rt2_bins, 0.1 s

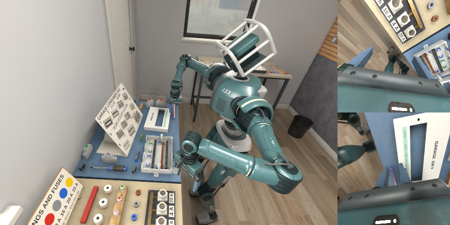R 321 -232 107, 4 4 -100, 98 -18 3, 28. L 388 377 198, 0 1 -100, 51 -86 -1, 110. Base. Camera 570 804 847, -17 -80 -58, -98 16 6

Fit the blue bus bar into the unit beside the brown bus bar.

0 121 108 123 126 129 128 191 128 128 128 128 128 128 0 128 128 128
